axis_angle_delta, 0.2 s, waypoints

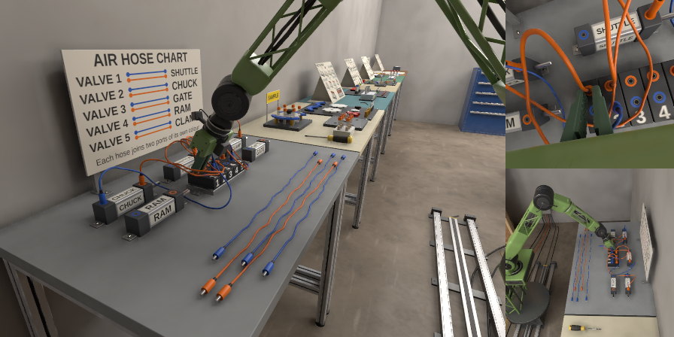R 951 76 52, 50 -1 -87, -2 -100 0, 11. Base. Camera 472 703 371, 41 -83 -37, -90 -44 1

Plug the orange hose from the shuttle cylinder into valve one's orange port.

position: 0.0 0.0 0.1; rotation: 0.59 -0.80 0.08 0.1; gripper: 2.6
base: 0.0 0.0 0.0
